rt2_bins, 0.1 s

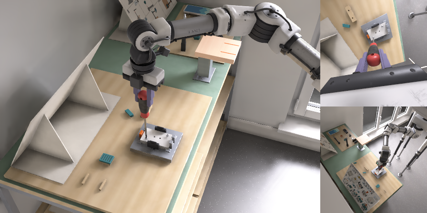R 831 60 1074, 1 1 -100, -98 18 -1, 31. Base. Camera 500 813 1841, 25 -67 -70, -94 -34 0

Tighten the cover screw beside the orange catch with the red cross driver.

0 126 128 128 126 127 164 205 128 128 128
